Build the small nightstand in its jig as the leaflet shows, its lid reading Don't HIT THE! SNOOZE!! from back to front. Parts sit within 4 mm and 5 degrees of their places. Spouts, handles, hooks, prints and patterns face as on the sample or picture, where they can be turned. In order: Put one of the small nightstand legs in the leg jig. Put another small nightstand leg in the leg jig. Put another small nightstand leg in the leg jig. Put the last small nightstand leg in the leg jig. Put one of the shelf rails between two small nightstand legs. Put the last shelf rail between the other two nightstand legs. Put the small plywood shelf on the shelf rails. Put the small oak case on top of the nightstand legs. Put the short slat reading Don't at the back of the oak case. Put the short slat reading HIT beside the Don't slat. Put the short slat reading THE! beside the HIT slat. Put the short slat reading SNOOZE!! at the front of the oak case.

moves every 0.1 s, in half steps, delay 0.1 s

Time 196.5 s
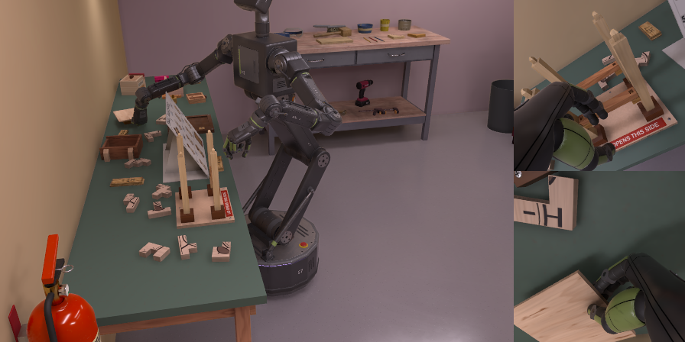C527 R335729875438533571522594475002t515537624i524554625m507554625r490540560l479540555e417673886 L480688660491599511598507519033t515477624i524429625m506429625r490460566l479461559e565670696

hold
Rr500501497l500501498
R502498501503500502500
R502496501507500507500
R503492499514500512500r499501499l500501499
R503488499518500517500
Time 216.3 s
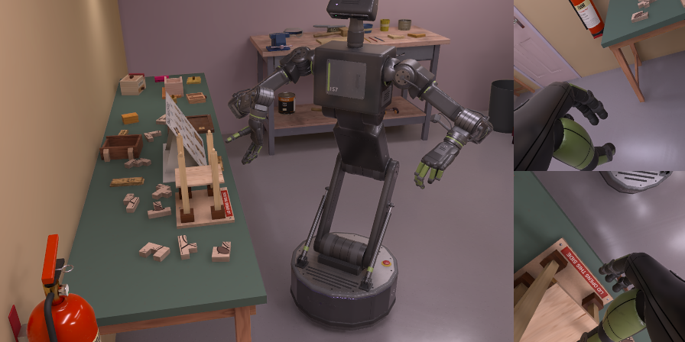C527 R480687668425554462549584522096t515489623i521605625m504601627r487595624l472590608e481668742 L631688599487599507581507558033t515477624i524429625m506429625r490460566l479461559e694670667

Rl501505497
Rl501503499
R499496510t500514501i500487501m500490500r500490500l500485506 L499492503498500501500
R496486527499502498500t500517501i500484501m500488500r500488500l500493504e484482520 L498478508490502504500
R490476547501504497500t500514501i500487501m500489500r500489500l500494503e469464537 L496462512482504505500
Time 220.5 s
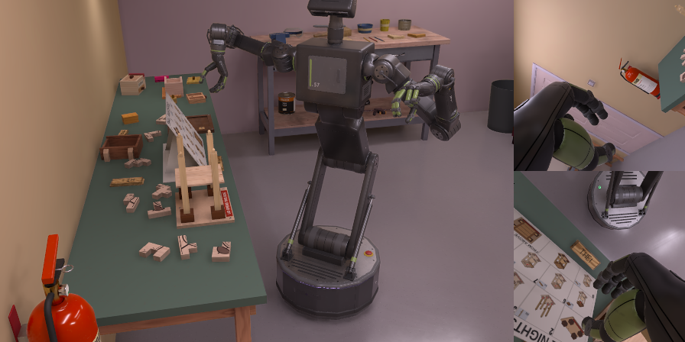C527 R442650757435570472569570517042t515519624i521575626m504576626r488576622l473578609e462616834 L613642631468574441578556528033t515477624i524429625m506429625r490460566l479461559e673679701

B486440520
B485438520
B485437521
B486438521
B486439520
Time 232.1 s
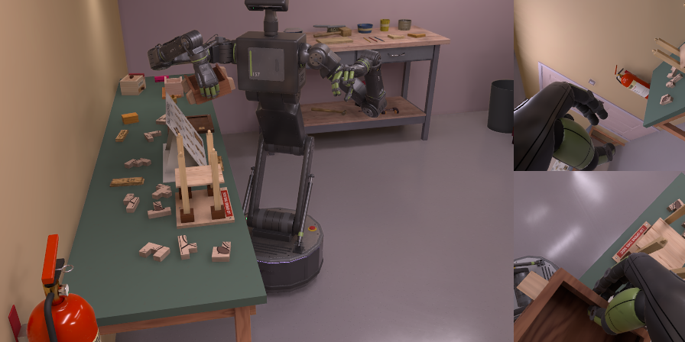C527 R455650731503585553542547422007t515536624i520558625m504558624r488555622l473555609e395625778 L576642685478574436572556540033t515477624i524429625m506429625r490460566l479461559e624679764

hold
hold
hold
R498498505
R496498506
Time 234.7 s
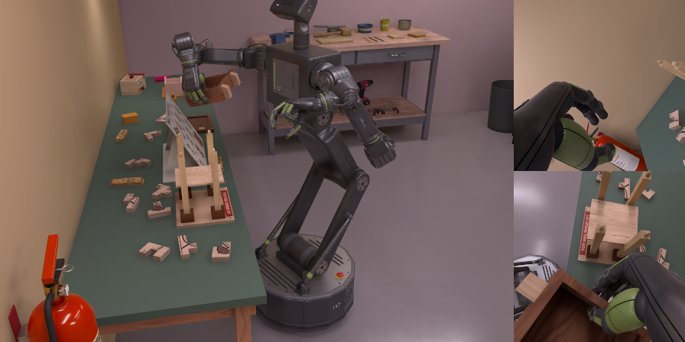C527 R448650714535585540485547413007t515536624i522557625m504558625r488556622l473555609e430626787 L514643602443574464581556487033t515477624i524429625m506429625r490460566l479461559e600679634

Rt502518494r500495498 B532549431
B529546435
B526541441
B523536448
B520531456
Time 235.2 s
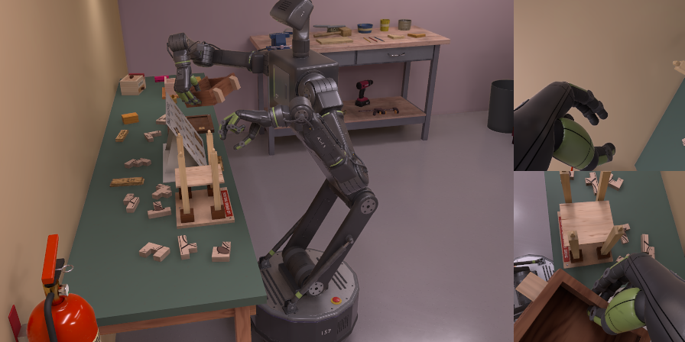C527 R442650709545584530463548420007t515536624i522557625m504557625r487555622l473555609e444626785 L476643584436574480575556466033t515477624i524429625m506429625r490460566l479461559e568679593

B516526464
R501496502 B512520473
B508513482
B504507491
hold
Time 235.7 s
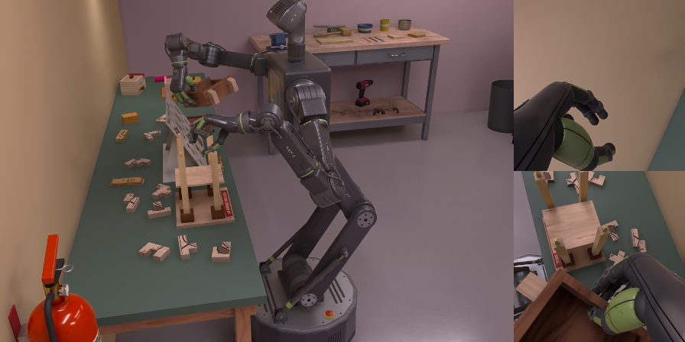C527 R438650707548584524453548426007t515536624i522557625m504557625r487555622l473555609e450625782 L456643578434574488570556457033t515477624i524429625m506429625r490460566l479461559e549679576

hold
hold
hold
hold
hold
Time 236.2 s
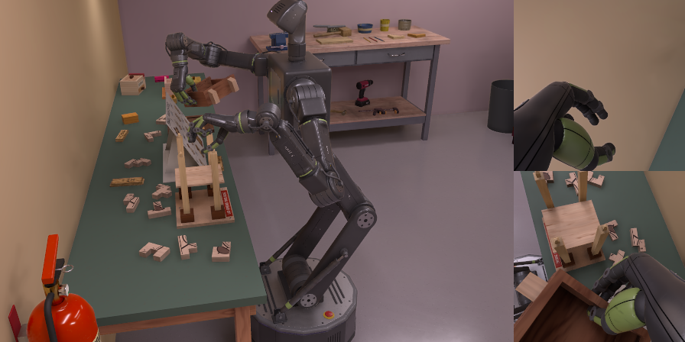C527 R439650708548585523453547426007t515536624i522557625m504557625r487555622l473555609e450625782 L457642579434574488570556457033t515477624i524429625m506429625r490460566l479461559e549679576

hold
hold
hold
R502496498
R509496481502508502500
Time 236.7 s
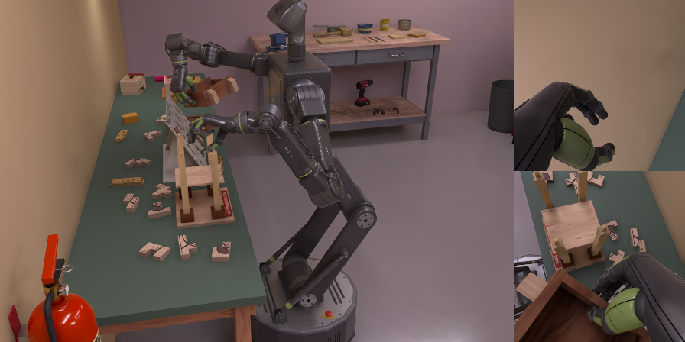C527 R439650707548585524453547426007t515536624i522557625m504557625r487555622l473555609e450625782 L457642579433574488570556457033t515477624i524429625m506429625r490460566l479461559e549679576

R517494460505516505500
R527492442507522507500
R534492425506526509500
R540492414506532511500
R541490408508534514500
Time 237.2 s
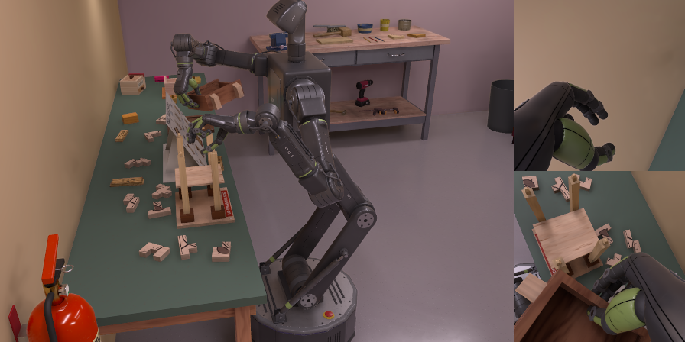C527 R445649692546587518437546438007t515535624i522557625m504557625r487555622l473555609e445620769 L457642579434574488570556457033t515477624i524429625m506429625r490460566l479461559e549679576

R541490406508534514500
R541490406506536511500
R539490407506536511500e500454396
R535494409508534512500e509454392
R513500417506530511500t502519493m500498499e514468401
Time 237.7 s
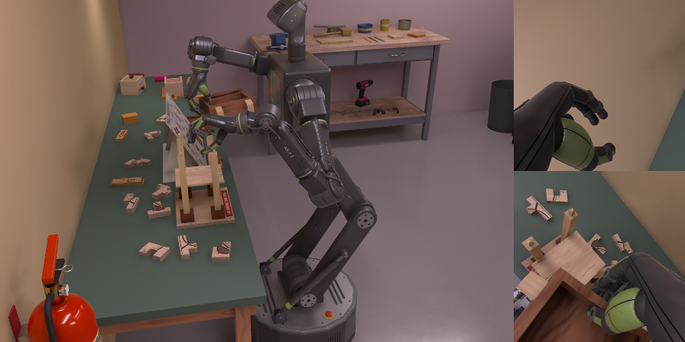C527 R454648668539592511417540462007t515535624i522557625m504557625r487554622l473555609e443611748 L457643579434574488570556457033t515477624i524429625m506429625r490460566l479461559e549679576

R488508431504524509500e514486423
R467512459501514504500e507500459
R460512485
R473506501i498485494
R493500505
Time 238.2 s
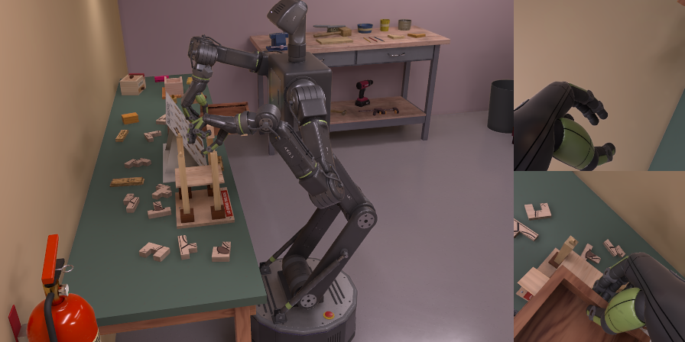C527 R450651652533594508408534479007t516536624i522557625m504557625r487553622l473555609e446607731 L457643578434574488570556457033t515477624i524429625m506429625r490460566l479461559e549679575

hold
hold
hold
hold
R480498500498500498500t500518494
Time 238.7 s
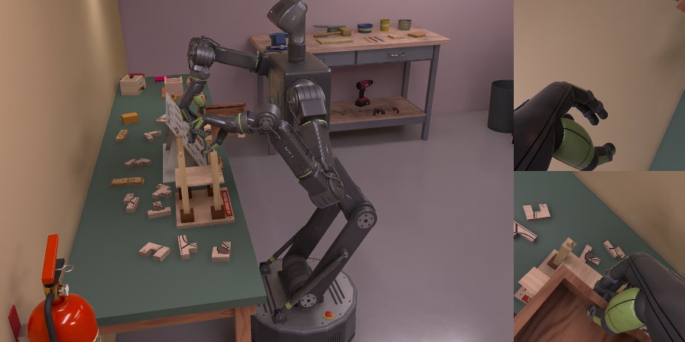C527 R449652652533594507408534479007t516536624i520558625m504557625r487553621l473555609e446607731 L457642579433574488570556457033t515477624i524429625m506429625r490460566l479461559e549679576

R458502496498498498500
R440504493498496498500
R429506489498494498500
R421510488500494500500
R427512489500494500500
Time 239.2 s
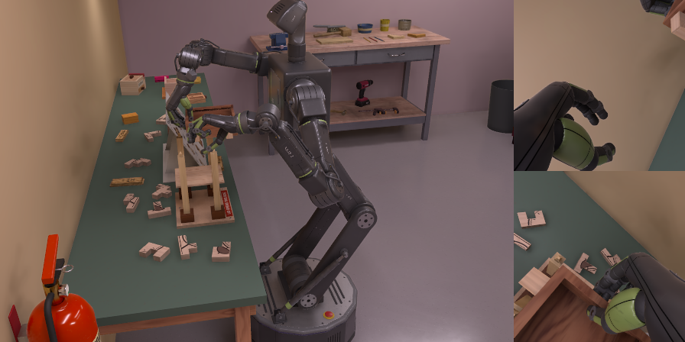C527 R434654649533594508409534475007t515536624i520558625m504557625r487553621l473555609e445612729 L456642579433574488570556457033t515477624i524429625m506429625r490460566l479461559e549679576

R452520495
R478528500498498500500
R494518501
hold
R504496503
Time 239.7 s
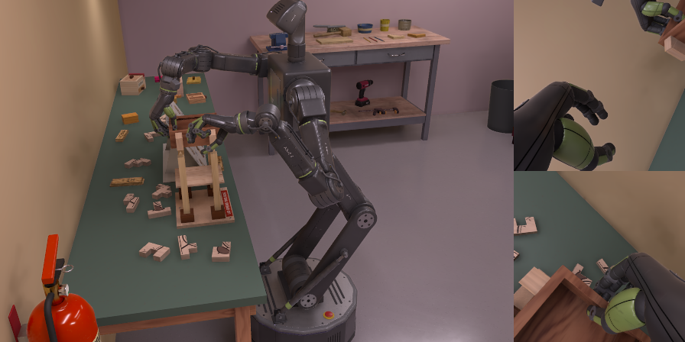C527 R424660648533594508410534472007t515536624i520558625m504557625r487553621l473555609e444615727 L456642579433574488570556457033t515477624i524429625m506429625r490460566l479461559e549679576

hold
hold
R503498505502500500500
R503500505502500502500e502492498
R503502505t499518493i500484493
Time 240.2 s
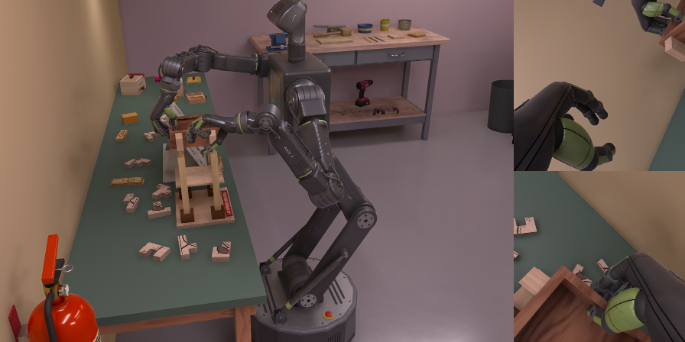C527 R425660648532594508410533473007t515536624i520558625m504557625r487553621l473555609e444615727 L457643579433574488570556457033t515477624i524429625m506429625r490460566l479461559e549679576

R503504505
R501508504
R502508502
R502506502
R504506503
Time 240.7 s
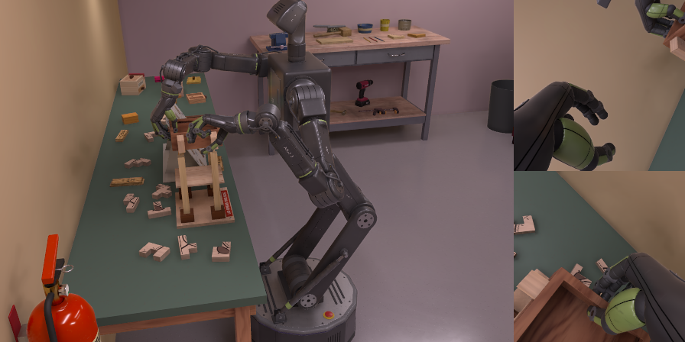C527 R425663648531595508409532473007t515535624i521557625m504557625r487554622l473555609e444616728 L457643579433574488570556457033t515477624i524429625m506429625r490460566l479461559e549679576

R503508505
R502496502
Rt501519493i499487494m500499500
hold
hold
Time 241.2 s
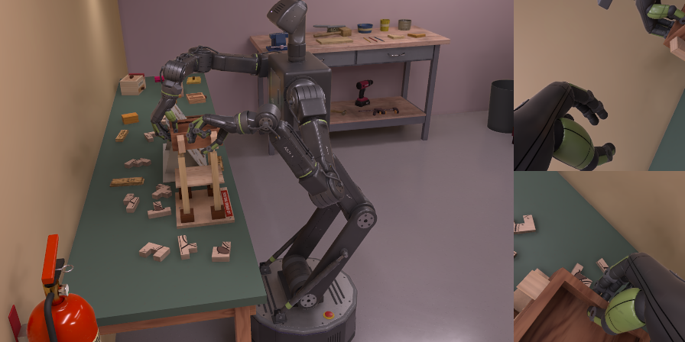C527 R425663648531595508409532473007t515535624i522556625m504557625r487554622l473555609e444616728 L456643579434574488570556457033t515477624i524429625m506429625r490460566l479461559e549679576

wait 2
R501494504
R501484504
R502472502
R504476503
hold
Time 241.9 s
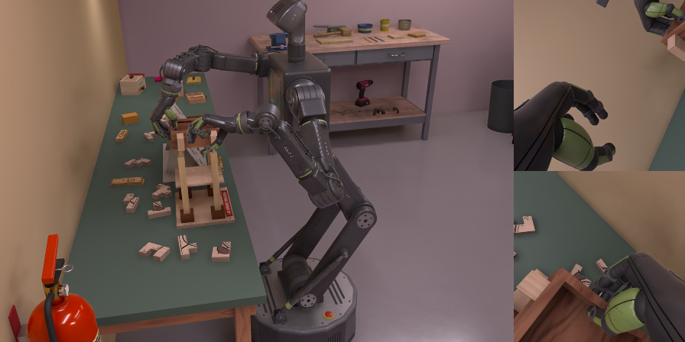C527 R424660648530595508409532473007t514535624i522557625m504557625r487554622l473555609e444614728 L456643579434574488570556457033t515477624i524429625m506429625r490460566l479461559e549679576

hold
hold
R499492504507502495500t501517494
R497492504511504494500
R499492504513506494500t501516495i498487495
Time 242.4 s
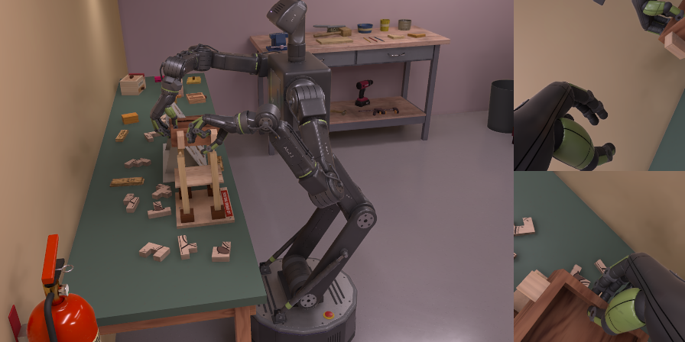C527 R424660648531595509409532473007t514535624i522557625m504558625r487554622l473555609e445614727 L456642579433574488570556457033t515477624i524429625m506429625r490460566l479461559e549679576

R501492504513506494500
hold
R501492504505500497500t502516495m500498499
hold
hold
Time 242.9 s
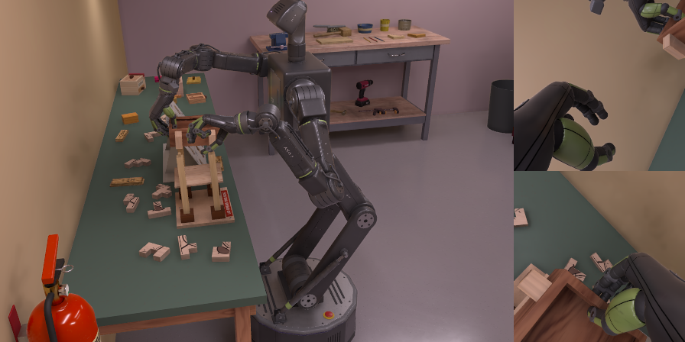C527 R424659648532593515409535479008t514535624i521558625m504558625r487554622l473555609e446613723 L457643579433574488570556457033t515477624i524429625m506429625r490460566l479461559e549679576

hold
R502494502503502494500
R504498503507500493500
R504502503511496494500
R504506501511496494500
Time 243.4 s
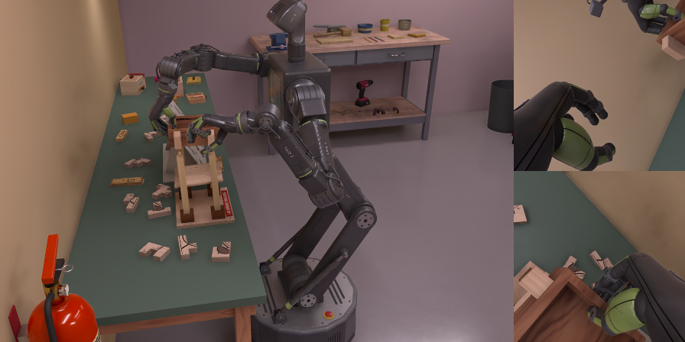C527 R424659648534592519410538479008t514535624i521558625m504558625r487553621l473555609e447613720 L456642579433574488570556457033t515477624i524429625m506429625r490460566l479461559e549679576

R504508503507498493500
R504508503t502515495i500487495r501499500
R503506505
R503506505
R501506504
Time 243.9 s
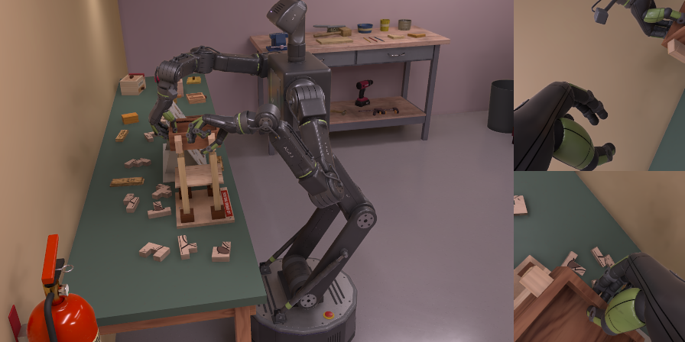C527 R424662648535591522410540480008t516535624i522558625m504557625r488553622l473555609e447614719 L457642579433574488570556457033t515477624i524429625m506429625r490460566l479461559e549679576

R502508502
R502496502
R501492504
R501492504
hold
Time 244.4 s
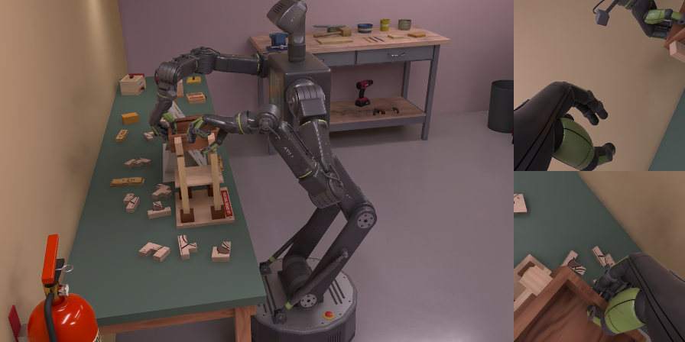C527 R424663648536591523411540480007t516535624i522558625m504557625r488553622l473555609e447615718 L456643579434574488570556457033t515477624i524429625m506429625r490460566l479461559e549679576

hold
R504494503498500500500t499514496m500499500r500498499
hold
R502486502
R502478502
R504480503
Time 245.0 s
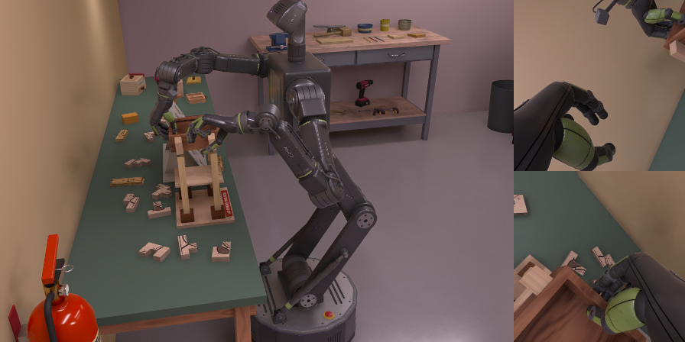C527 R424661648535591522410540480008t516535624i522558625m504557625r488553622l473555609e447614719 L456642579433574488570556457033t515477624i524429625m506429625r490460566l479461559e549679576

hold
hold
R501494504
hold
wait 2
R504492503494498501500
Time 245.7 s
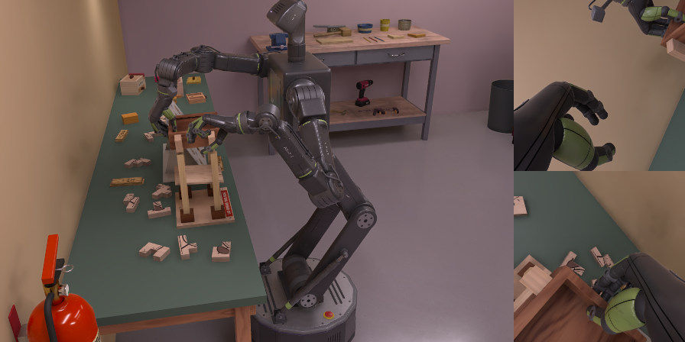C527 R424660648535591522410540480008t516535624i522558625m504557625r488553622l473555609e447613719 L456643579433574488570556457033t515477624i524429625m506429625r490460566l479461559e549679576

R503488505491494503500
R501486506489494502500
R501486504489494502500
R502490502
hold
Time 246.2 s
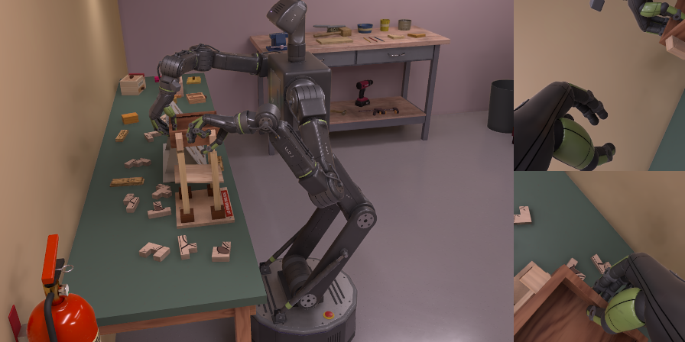C527 R424658649531593517410535473007t516535624i522558625m504557625r488553621l473555609e446613723 L457642579433574488570556457033t515477624i524429625m506429625r490460566l479461559e549679576

hold
Rt498514495i499486495r500499500
R501496504498500500500
R501500506492500499500
R501504506488500498500
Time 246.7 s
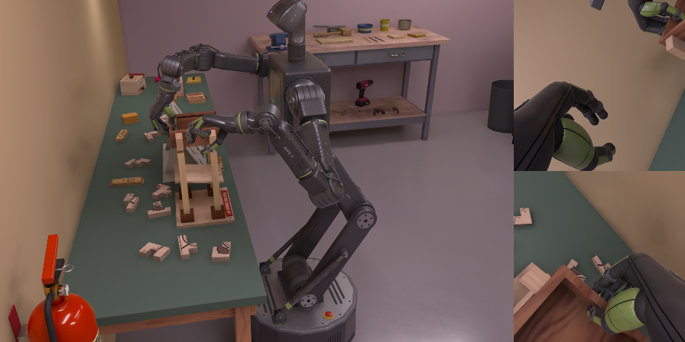C527 R424658648531594516410534472007t516535624i522558625m504557625r488553622l473555609e446613724 L457643579433574488570556457033t515477624i524429625m506429625r490460566l479461559e549679576

R501506506490500498500
R501506504
R504506503
R504506503
R502506502
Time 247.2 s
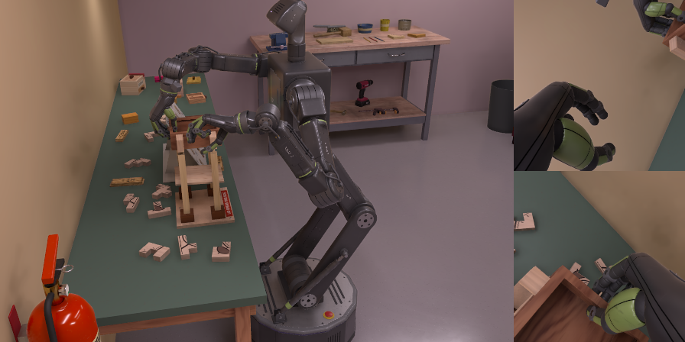C527 R424661649531594511410533471007t515535624i522558625m504557625r488553622l473555609e444616728 L456642579433574488570556457033t515477624i524429625m506429625r490460566l479461559e549679576

R502506502
R501508504
R501510504
R501492504
hold
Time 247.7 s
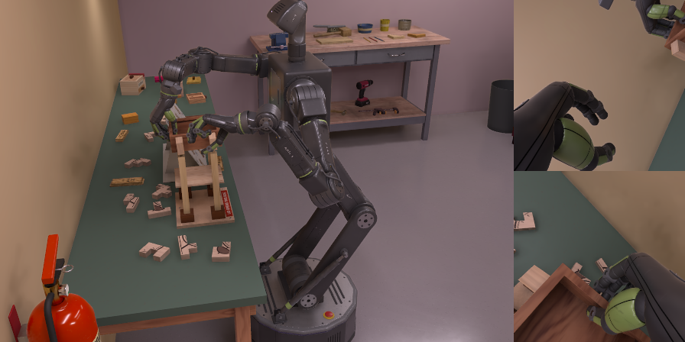C527 R424663648531594511410533471007t515535624i522557625m504557625r488553622l473555609e444617728 L457642579433574488570556457033t515477624i524429625m506429625r490460566l479461559e549679576

Rm500497498
hold
hold
hold
R503496507496502497500
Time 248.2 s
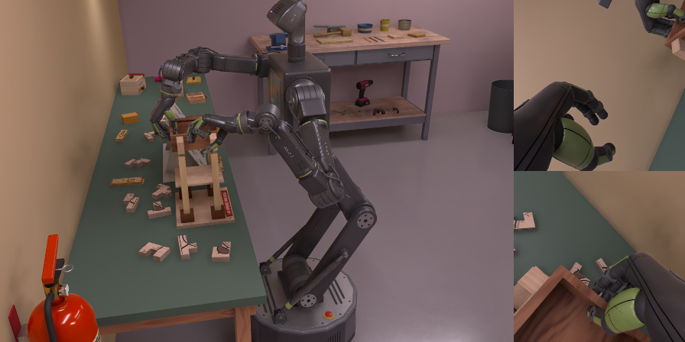C527 R424662649531594511410533471007t515535624i522557625m504556624r488553622l473555609e444617728 L457642579433574488570556457033t515477624i524429625m506429625r490460566l479461559e549679576

R503500509494502499500m500499499
R503502509494502499500
R501504504
R502504502
R502504502
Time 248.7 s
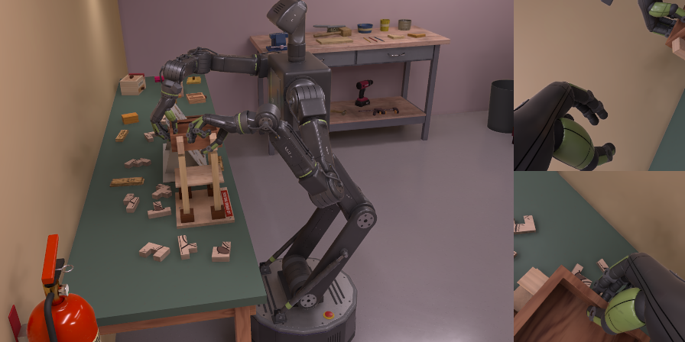C527 R424664649531595507410532471007t515535624i522557625m504556624r488553622l473555609e443618730 L457642579433574488570556457033t515477624i524429625m506429625r490460566l479461559e549679576

R501502504
R501502504
hold
hold
hold
hold
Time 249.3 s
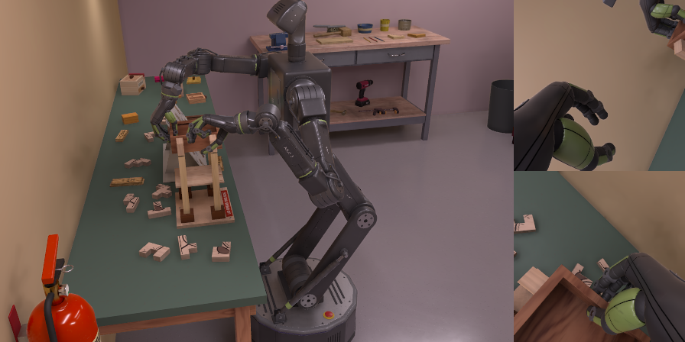C527 R424665649531595507410532471007t515535624i522557625m504556624r488553622l473555609e443619730 L457643579433574488570556457033t515477624i524429625m506429625r490460566l479461559e549679576

R503500505
R504504503
R502506502
R502504502
Ri498488495m500499500
R504502503
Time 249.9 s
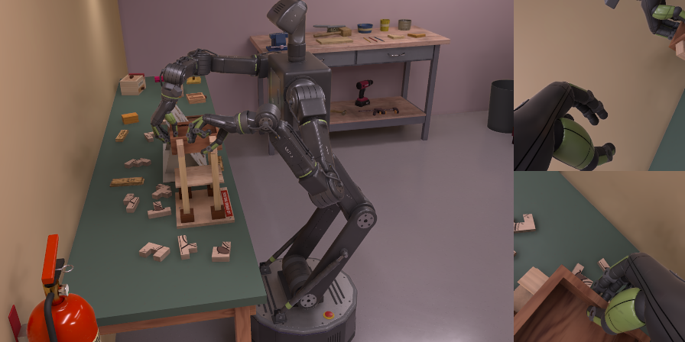C527 R424666649531595507410532471007t515535624i521557625m504556624r488553622l473555609e443620730 L457642579433574488570556457033t515477624i524429625m506429625r490460566l479461559e549679576

hold
hold
R502496502
hold
R502496502
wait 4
Rt501515495m501500500
Rt501514495
R502498502500500500500t500507498i500495498m500499500r500499500
Rt500499500i500501500m499500500r500501500
Rt500498500i500502500m499502500r500503500l500503500
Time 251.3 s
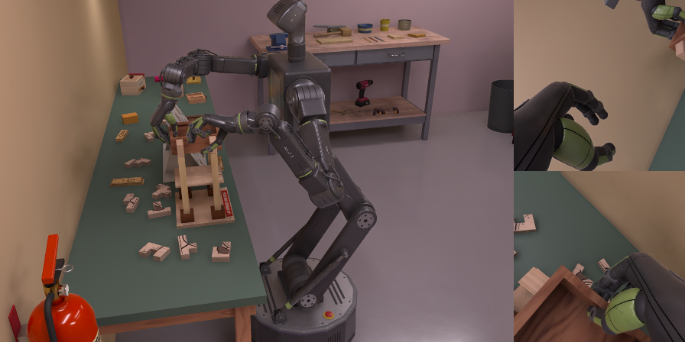C527 R424666649531595507410532471007t515535624i521557625m504557624r488553622l473555609e443620730 L457642579433574488570556457033t515477624i524429625m506429625r490460566l479461559e549679576

Rt500496500i500504500m500505500r500504500l500505500
Rt500490500i500511500m500511500r500513500l500513500
Ri500511500m500510501r500511499
Rt500494500i500507500m500507501r500509499l501508500
Rr500506500l500506500
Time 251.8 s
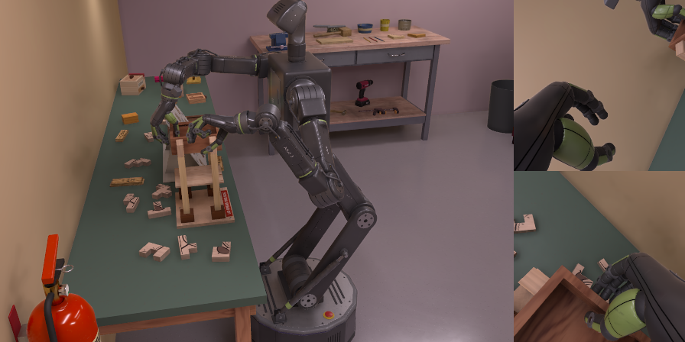C527 R424666649531595507410532471027t515525625i521568625m504566624r488564622l473566610e443620730 L457643579433574488570556457033t515477624i524429625m506429625r490460566l479461559e549679576

Rm500502500
hold
Rt500501500
hold
hold
R501484504
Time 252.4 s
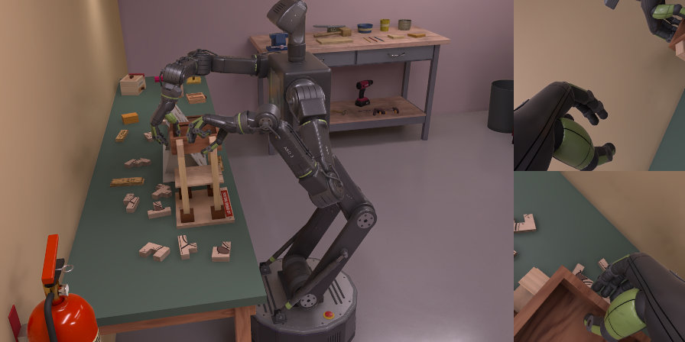C527 R424666649531595507410532471031t515524624i521570625m504570625r488570622l473572610e443620730 L457642579433574488570556457033t515477624i524429625m506429625r490460566l479461559e549679576

R501466504
R499446504
R500434502
R500430502
R500430502t500494500i500506500m500506500r500506500l500507500
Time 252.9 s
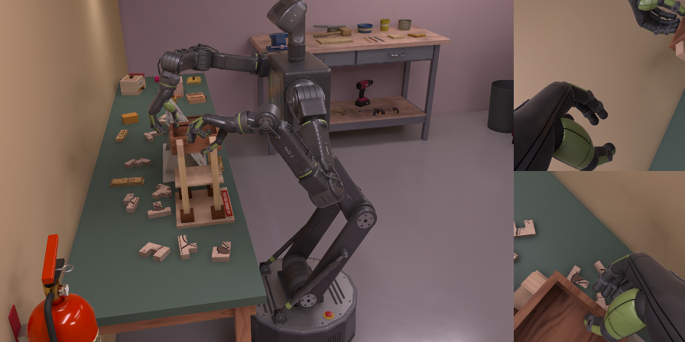C527 R423652649531595507410532471031t515524624i521570625m504570625r488570622l473572610e445613728 L457642579433574488570556457033t515477624i524429625m506429625r490460566l479461559e549679576

R502442502t500492500i500508500m500507500r500508500l500508500
R504456503r500506500
R501474504
hold
hold
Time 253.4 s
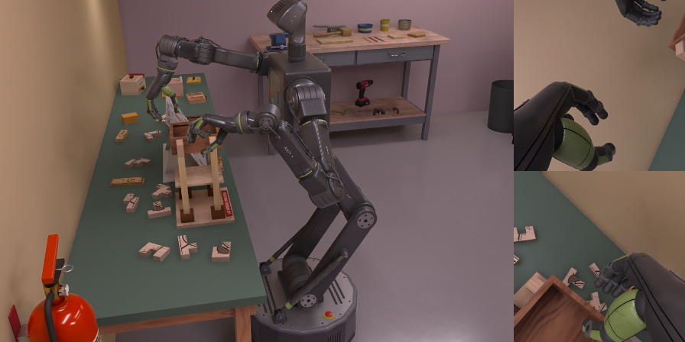C527 R423642649531595507410532471046t515517624i521578625m504577625r487578622l473580610e446608727 L457642579433574488570556457033t515477624i524429625m506429625r490460566l479461559e549679576

hold
B500497500
B500487500
B501473500
B501459500
B501449500
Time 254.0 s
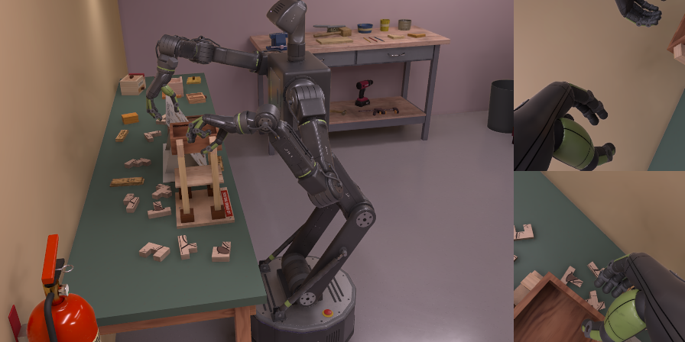C527 R422643655531595508410532471046t515516624i521578625m504577625r487578622l473580610e444608738 L455643585433574488570557457033t515477624i524429625m506429625r490460566l479461559e546678586

B501442500
B502441500
B502442500
B501448501
B501457501
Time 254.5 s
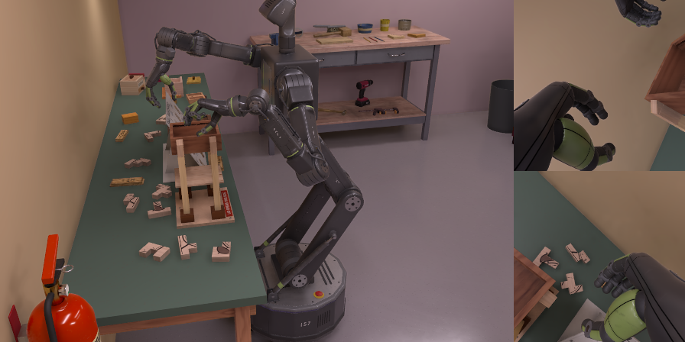C527 R416642686532595507410532471046t515516624i521578625m504577625r487578622l473580610e439608762 L449642615433574488570556456033t515477624i524429625m506429625r490460566l479461559e541679611

B501468500
B501481499
hold
hold
hold
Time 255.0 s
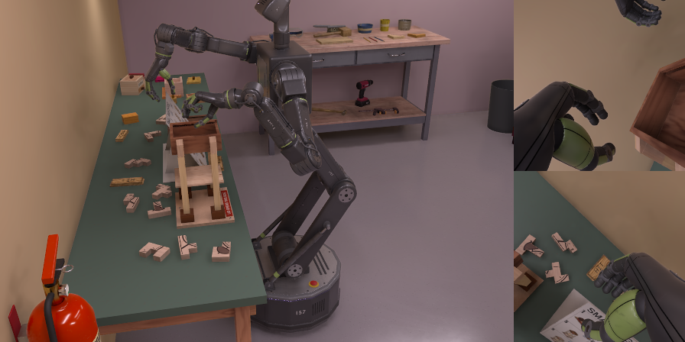C527 R412642701531595507410532471046t515516624i521578625m504577625r487578622l473580610e436608777 L446642630434574487570556456033t515477624i524429625m506429625r490460566l479461559e538679626

hold
hold
hold
hold
hold
